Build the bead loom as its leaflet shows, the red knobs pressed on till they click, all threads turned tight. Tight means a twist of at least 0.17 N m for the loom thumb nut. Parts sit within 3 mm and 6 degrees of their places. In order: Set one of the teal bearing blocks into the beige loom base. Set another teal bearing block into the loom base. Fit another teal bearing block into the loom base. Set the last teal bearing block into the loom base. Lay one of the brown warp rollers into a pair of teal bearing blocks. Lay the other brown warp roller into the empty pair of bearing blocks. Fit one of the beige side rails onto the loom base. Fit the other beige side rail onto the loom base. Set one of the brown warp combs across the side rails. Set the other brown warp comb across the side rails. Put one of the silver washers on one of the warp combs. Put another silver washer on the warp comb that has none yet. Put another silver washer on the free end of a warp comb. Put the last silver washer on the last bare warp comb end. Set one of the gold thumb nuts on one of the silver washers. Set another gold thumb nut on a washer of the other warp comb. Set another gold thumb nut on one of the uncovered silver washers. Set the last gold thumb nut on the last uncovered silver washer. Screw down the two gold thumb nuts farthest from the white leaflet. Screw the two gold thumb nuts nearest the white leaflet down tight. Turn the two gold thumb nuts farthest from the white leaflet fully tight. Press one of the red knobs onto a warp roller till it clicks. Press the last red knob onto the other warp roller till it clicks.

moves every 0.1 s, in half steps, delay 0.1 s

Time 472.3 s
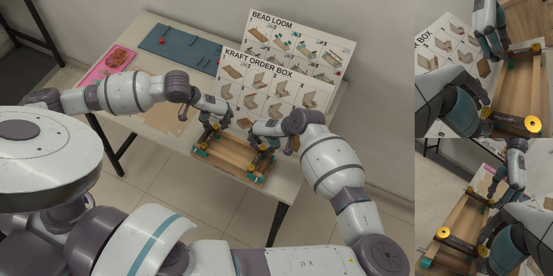C558 R535791422501600501418500558028t521534653i534582655m509581655e581720302 L492791446500600501402500483028t522466653i534418655m509418654e353747437

L498500492
hold
R502500499 L499500498
hold
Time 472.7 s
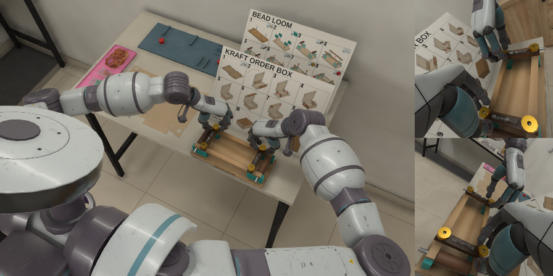C558 R535791422501600501419500559028t521534653i534582655m509582655e581719301 L492791444500600501402500483028t521467653i534418654m509418654e353747436

hold
hold
Rt501502500i500497500m500497500 Lt500498500i500502500m500502500
Rt501504500i500495500m500495500 Lt500495500i500505500m500505500
Ri500495500m500495500
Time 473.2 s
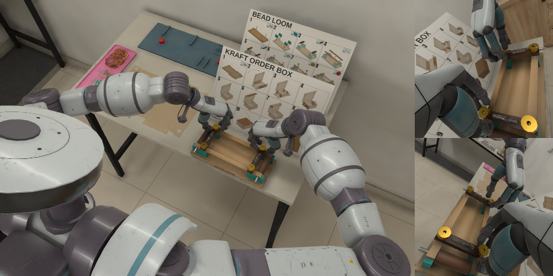C558 R535791422501600501419500559028t521534653i534582655m509582655e581719301 L492792444500600501402500483028t521467653i534418654m509418654e353747436

Rt500503500i500495500m500495500 Lt500496500i500505500m500505500
Rt500503501i500498500m500500499 Lt500496500i500505500m500499500
R500500500i500500499 Li500500499m500499500
Rt500506498i499495498m500495498 Lt500498499i499502499m500503499
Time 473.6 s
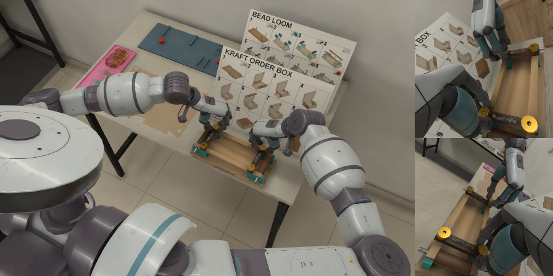C558 R535791422501600501419500559019t522538653i534577655m509577655e581719301 L492791444500600501402500483018t522461653i534424655m509422655e353747436

Rt501515495i498490497m499490497 Lt501488496i499507498m500508497
Rt502517494i498489497m499489497 Lt502479493i498512497m499512496
Lt502476492i498514496m499513495
Rt502518494i498490497 L500498500500506500500t502477492
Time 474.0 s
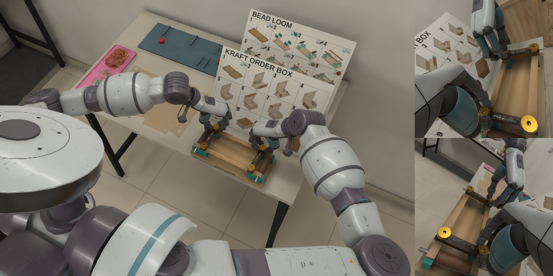C558 R535791422501600500419500559015t521540653i534575654m508575654e581720301 L492792444500600501402500483015t522459652i534425654m509423654e353747436

L500498500500518500500t502484495i498509497m500509497
Rt502519494i498489497m500491497 L500498500500532500500
L500498500500542500500
Rm500491496 L498498501500548500500m500508497
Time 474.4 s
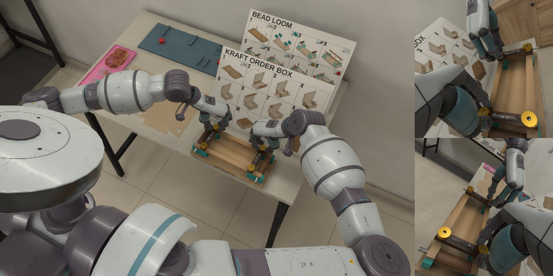C558 R535791422501600501419500559014t521540653i534575654m508575654e581720301 L492792444500600501400500491014t522459653i534425655m509424654e353746438

Rt502520493i498488496 L500498500498548501500
Rt502521493m500491496 L500498500498548501500t498483494i499510496
L500498500500548500500t497480493i498512496m500509496
Rt503522492m499490496 L500498500500546500500t496478492i498512496m500510495
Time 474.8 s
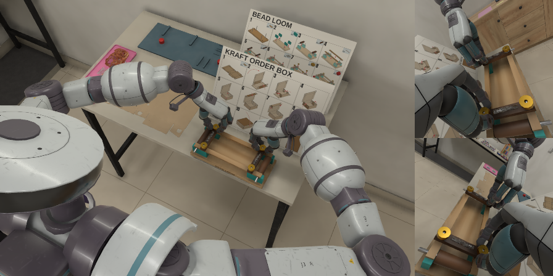C558 R535791422501600501419500559014t521540653i534575655m509574654e581720301 L492792444500600501403500523013t526459653i533425654m509425654e356742441

L500498500500544500500t495477491m500510495e533486512
Rt503523492i498487496 L500498500498538501500
Rt503524491i497486495m500490495 L501498502498528501500t494477492i498513496
L500498500500518500500
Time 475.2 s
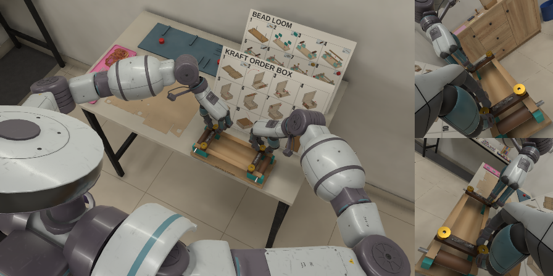C558 R535791422501600501419500558014t521540653i534575655m508573654e581719301 L492792445500600501416500555012t528458652i534425654m508425654e362740443

Ri497487495m500491496 L501498502500514500500t493478491i498510496m500511495
L500498500500512500500
L500498500501512502500
L500498500501510502500t492478491i499508497
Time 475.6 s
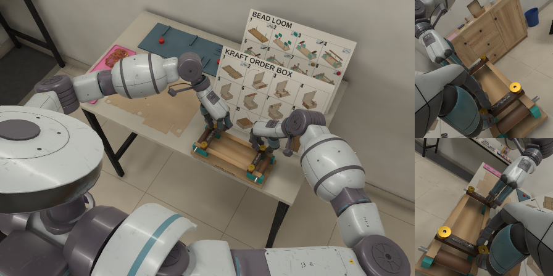C558 R535791422501600501419500559014t521540652i534575654m508573654e581720301 L492792445501600500423500564011t526458652i533429653m509424654e365739443

hold
L500500500500500500500
hold
hold
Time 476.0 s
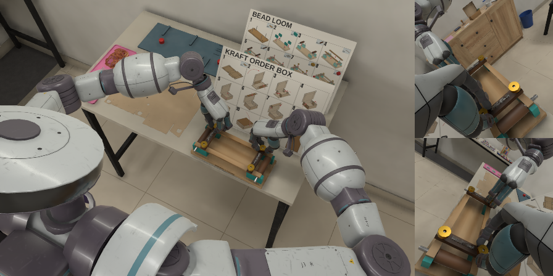C558 R535791422501600501419500559014t522540652i534575654m508573654e581719301 L492792445500600500425500566012t526458652i533429653m509424654e366739443

Lt491477491i499507498m499512495
hold
Rt502522493i498487496m500492497 Lt494480493i499506498m500511495
R500498500500488500500t501510497i499494498m500496498 L499500498500490500500t496491497i500503499m501505498
R500498500500474500500t500499500i499500500m500500499 L499500498501476502500t501500500i500499500m501500500
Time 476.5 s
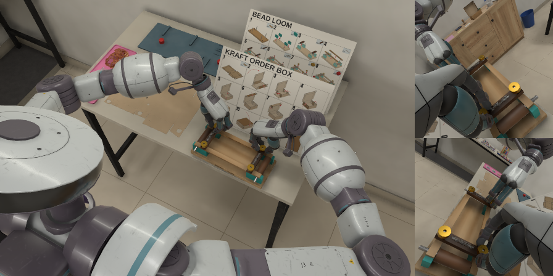C558 R535791422501600501419500559014t522540653i534575655m508573654e581719301 L492792445500600500425500566012t525458652i533429653m508424654e366739443

R500498500500474500500i499501500m500501500 L497498499501476502500
Lt501500500i500498500m499500500
Rt499500499i500500499m500501500 L499500498t500501500m500500499
Rt499499500i500501500m500502500 Lt500502500i500498500m500499499
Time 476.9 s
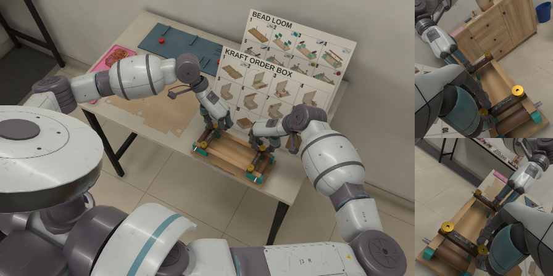C558 R535791422500600501412500547018t522538653i534577655m508575654e580721304 L492791445500600501417499555015t526460653i534427653m509421655e362740443

Rt499495500i500506500m500507500 Lt499506499i500493500m500496499
R500500500t500495500m500508500 Lt497506500i500492501m500495500
Rt500497500m501506500 Lt497504501
Ri500501500m501502501 Lt497502501i500496501m500499501
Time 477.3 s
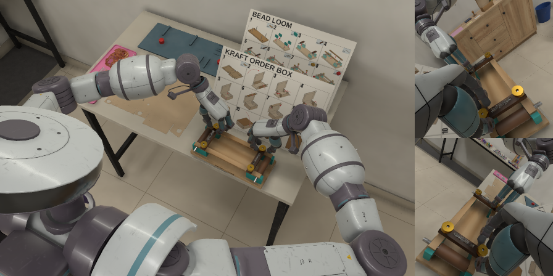C558 R535791422500600501412500547029t521534653i534583655m508582654e580720304 L492792444500600501417499555027t524466652i534420654m509417654e362740443

Rt500500501 L500490500
R500498500t500499501 L499476498500498500500
R500488500 L493462490500494500500t499500500
R499476498500502500500 L485458476500490500500
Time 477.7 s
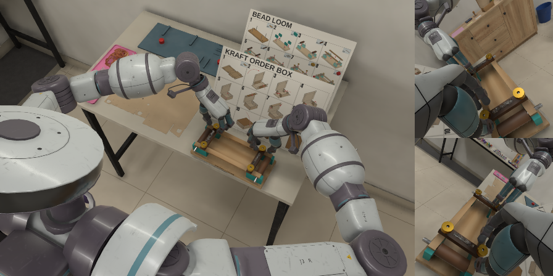C558 R535790422500600501412500547030t521533653i534583655m509583655e580721304 L492788444500600501416499555030t522467653i534417655m509416655e362739443

R493464488500506500500 L471466454500484500500
R484460474500512500500 L463478434499480498500
R473466453500516500500 L458498429499480498500
R464478436500518500500e513472434 L465510437500482500500e447508485
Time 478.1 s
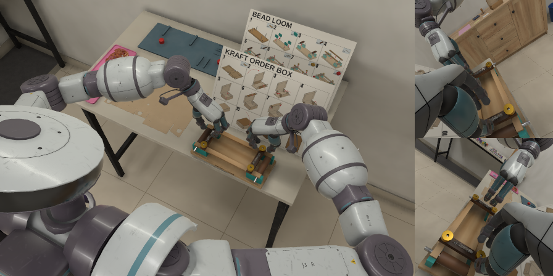C558 R533783418500600501414500552031t521532654i534583655m509583655e581718301 L486783434500600501410500544030t522467653i534417655m509416655e354738442

R460498428500520500500e510474429 L477520456500486500500e464508487
R462512432500518500500 L487520475500490500500
R470518448498514501500 L494514489
R480516466499510503500
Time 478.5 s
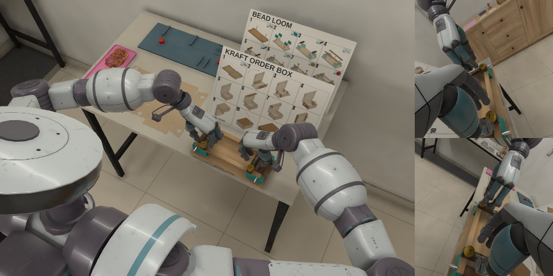C558 R525783404501600501422501562031t521532654i534583655m509583655e583713287 L481786426500600501407500536030t522467653i534417655m509417655e346740439

R489510483
R496506493500502500500
hold
hold
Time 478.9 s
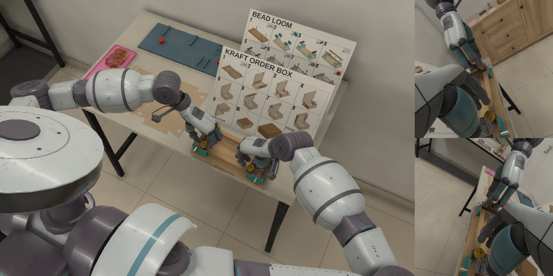C558 R523785401501600500424500565031t521532654i534583655m509583655e583713283 L481786426500600501407500536030t522467653i534417655m509417655e345740439

R501502502500478500500 L501508502498502501500m500501500
R502508504500456500500 L500516504498506501500t500499500
R502512508498434501500 L500524504498508501500
R502516508498420501500t500501500i500499500m500499500 L500524504498508501500
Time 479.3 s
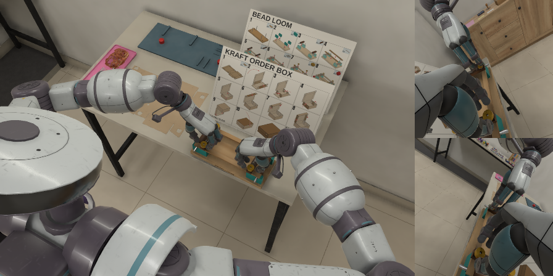C558 R523786401501600501413500549031t521532654i534583655m509583655e583714286 L481788426500600500408500538029t522467653i534417655m509417655e346741439

R501516506498412501500e489524590 L501520502
R500518504500412500500e488518592 L500512500500504500500
R499514503499424498500 L500506500
R498512501497442499500
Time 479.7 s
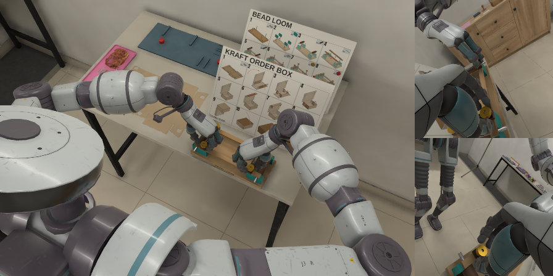C558 R524789402500600501400500499029t521533653i534582655m509582655e581719301 L481792427499600500409500541028t522466653i534417655m509417655e347742438

R501506502497466499500
hold
hold
hold
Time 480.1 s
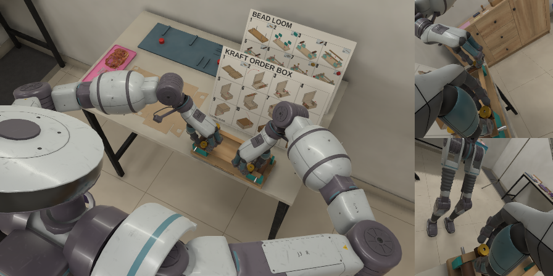C558 R524791402500600500404500471029t521533653i534582655m509582655e579721310 L481792427499600500409500542028t522466653i534417655m509417655e347742438

Rt500502500i500497500m500497500 Lt500498500i500502500m500502500
R498500501t500506500i500494500m500494500 Lt500495500i500505500m500506500
Ri500494500m500494500 Li500505500
Rt500506500i500494500m500497500 Lt500496500i500505500m500506500
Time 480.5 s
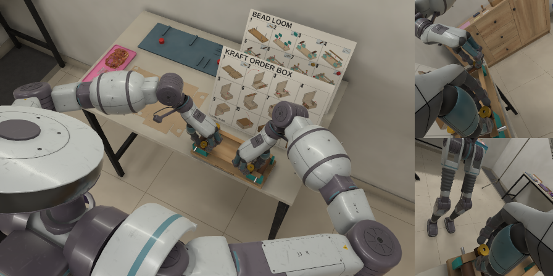C558 R523791402500600500404500471021t521537654i534578655m509579655e579721310 L481792427499600500409500542022t522463653i534421655m509421655e347742438

Rt500501499i500498499m500498499 Lt500499500i500502500m500504500
Rt501508497i499495498m499495497 Lt500494498i499503499m500503498
Rt502516495i498492497m499491496 Lt501486496i499506498m500505497
Rt502521493i498489496m499489495 Lt501485496i499507498m500505497
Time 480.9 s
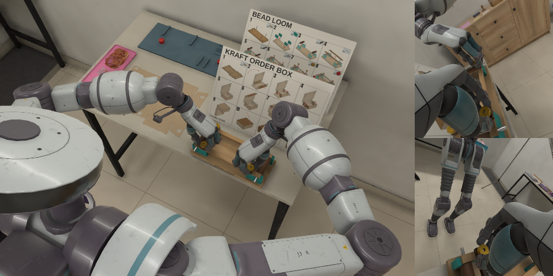C558 R523791402500600500404500471016t522540653i534576655m509577654e579721310 L481792426499600500409500542017t522461653i533423655m509425654e347742438

R502500499500502500500 L500498500500502500500t501485496i499508498m500506498
R502500499500514500500 L502498499500514500500m499507498
R502498499500528500500t502519494 L502498499500528500500m499507497
R502498499500540500500i498489497m500490496 L502498499500540500500t501485495i499509497
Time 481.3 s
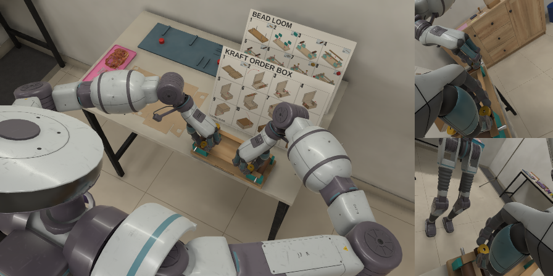C558 R523791402500600500403500475014t521541652i534576654m508576654e579721309 L481792427500600500411500545015t522460653i534423655m509425654e347742439

R501500497500546500500 L502500499500546500500t502482495i498510497m500507497
R499500498500550500500e510486450 L502500499500550500500t502481494
R499500498502550499500 L502498499500550500500t502479493i498511496m500508496
R499500498503548501500 L502498499500548500500
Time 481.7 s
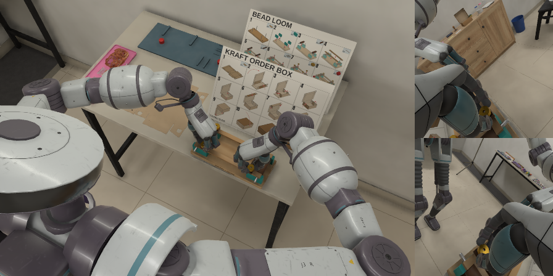C558 R524791402501600499401501510014t521541653i534575655m509576654e581720301 L481792427500600500432500573015t522460653i533423655m509426654e354741441

R499500498501546502500 L501500497501546502500e548486513
R500500500501546502500 L500498500501544502500
R500500500500544500500 L500498500501544502500t502482494i498510497m500507497
R499500498502540499500 L500498500500540500500t502481494i498511497
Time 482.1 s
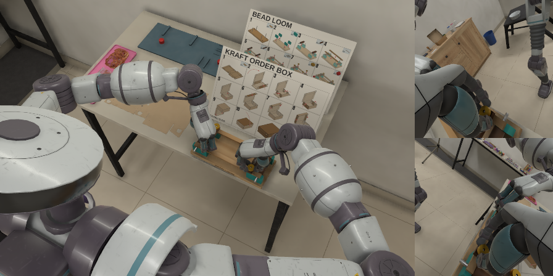C558 R524791402500600499408500538014t521541653i534575655m509576654e582717292 L482792427500600501455500589014t522460653i534423654m509426654e363738443

R499498498502534499500 L502498499500536500500t501486496i499508498m500505498
R499498498503522501500 L500498500501522502500t501485495i499509497
R500500500501508502500t502515495i498492497m500493497 L500498500501508502500t500488496i499508497
R500500500500492500500t501505499i499497499m500498499 L500500500501494502500t499496499i499502499m500502499
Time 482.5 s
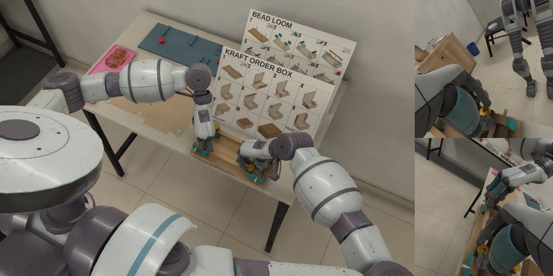C558 R523791402500600500420500559014t521541653i534575655m509576654e582716286 L482792426500600501478499598015t524460653i534423655m509426654e370738444

R500500500500482500500t500499500i500501500m500501500 L500498500500484500500t499500500i499499500m500499500
R500500500500478500500 L498498501500478500500t499500500
R500500500500478500500i500501500 L498498501499476498500t500501500i500499500m500499500
R500500500500478500500t500499500m500501500e501500522 L499500498499478498500m500499500
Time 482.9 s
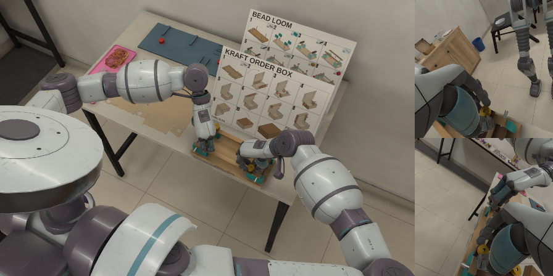C558 R524791402500600500413500550018t521539653i534577655m509577654e582717287 L482792427499600501467499595018t523461653i534421655m509424654e368738444

R500500500500478500500t500497500i500502500m500503500 L499500498500478500500t500503500i500497500m500497500
R501500502500478500500t500496500i500504500m500505500 L500500500500478500500t500504499i500496500m500496499e478498501
R501500502500474500500i500503500m500503500 L498500501500474500500t500503500i500498500m500497500
R500500500499452498500i500502500m500501500 L498500501500452500500t499502500m500497500
